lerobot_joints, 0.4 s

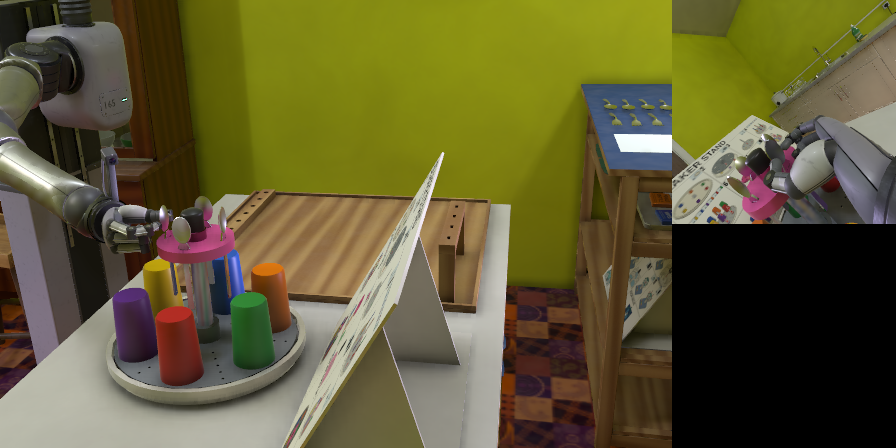R joints 68 61 98 55 -51 24 51, 690 -502 989, 96 26 5, 26 -97 2, 9, tips 15 23 91, 15 52 92, 5 36 58, -8 35 51. Torso joints 727. Base. Camera 1329 -1185 1336, -46 81 -37, 88 48 -4
{"j1.pos": 68.2, "j2.pos": 61.4, "j3.pos": 97.8, "j4.pos": 55.2, "j5.pos": -51.1, "j6.pos": 24.0, "j7.pos": 51.5, "grip.pos": 11, "thumb_x.pos": 15.0, "thumb_y.pos": 23.0, "thumb_z.pos": 91.0, "index_x.pos": 15.1, "index_y.pos": 52.3, "index_z.pos": 92.4, "middle_x.pos": 5.2, "middle_y.pos": 36.5, "middle_z.pos": 57.8, "ring_x.pos": -8.3, "ring_y.pos": 34.6, "ring_z.pos": 50.7, "t1.pos": 727.4, "forward.pos": 0.0, "left.pos": 0.0, "turn_left.pos": 0.0}

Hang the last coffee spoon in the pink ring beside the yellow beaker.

{"j1.pos": 68.2, "j2.pos": 61.3, "j3.pos": 97.8, "j4.pos": 55.0, "j5.pos": -51.2, "j6.pos": 24.0, "j7.pos": 51.6, "grip.pos": 11, "thumb_x.pos": 15.0, "thumb_y.pos": 22.1, "thumb_z.pos": 91.0, "index_x.pos": 14.2, "index_y.pos": 52.3, "index_z.pos": 92.4, "middle_x.pos": 5.2, "middle_y.pos": 36.4, "middle_z.pos": 58.5, "ring_x.pos": -8.3, "ring_y.pos": 34.7, "ring_z.pos": 50.6, "t1.pos": 727.4, "forward.pos": 0.1, "left.pos": -0.1, "turn_left.pos": 0.0}
